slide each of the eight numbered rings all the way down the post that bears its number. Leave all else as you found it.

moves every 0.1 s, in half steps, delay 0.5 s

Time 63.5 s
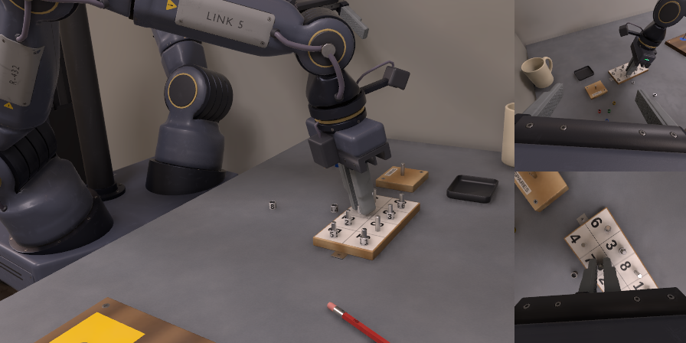C520 R533575415524597511542500409017e445494402 L533527477540547422409510459110e442486562

R484454519500474500500
R477466524500464500500e483496489
R473484525500462500500e485502484
R474502527500460500495
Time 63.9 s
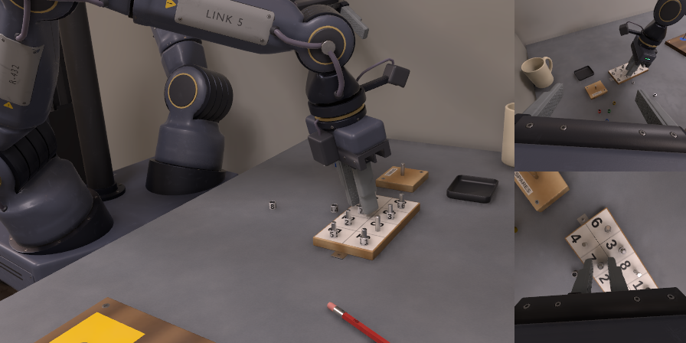C520 R533572415523597511543500410022e444493403 L533527477540547422409510459110e442486562

R474518527500460500500
R479530523500468500500
R488538513500482500500
R494532507500492500500
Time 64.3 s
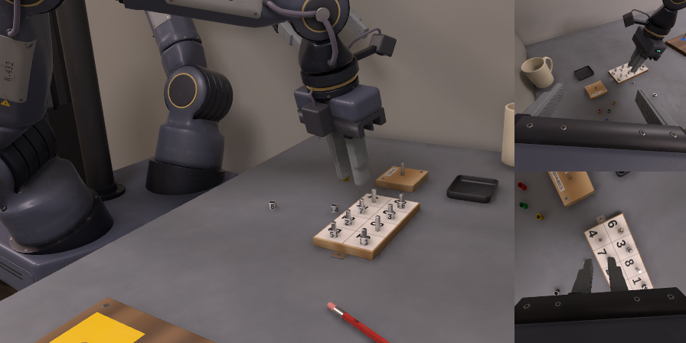C520 R529565419521597516562500422022e441491401 L533527477540547422409510459110e442486562

R496516501
hold
hold
R498512501
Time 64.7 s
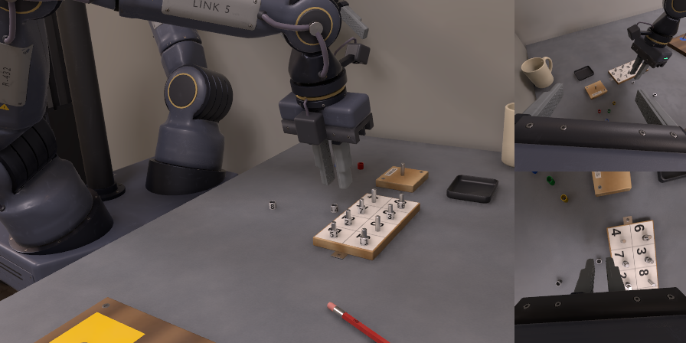C520 R525571424516597520578500438017e441493399 L533527477540547422409510459110e442486562

R498524501
R497524499
R497516499
hold
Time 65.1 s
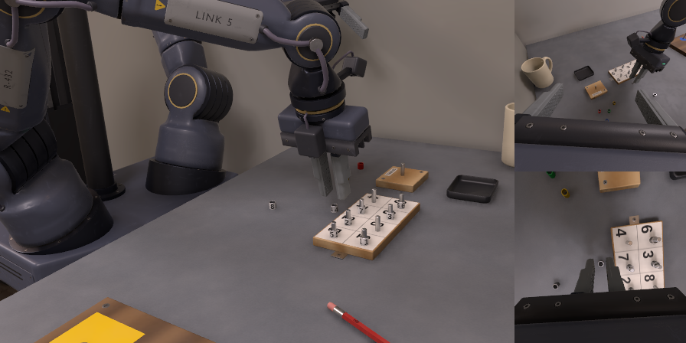C520 R525573424516597520579500439017e441494399 L533527477540547422409510459110e442486562

hold
hold
R498498501500500500490
hold
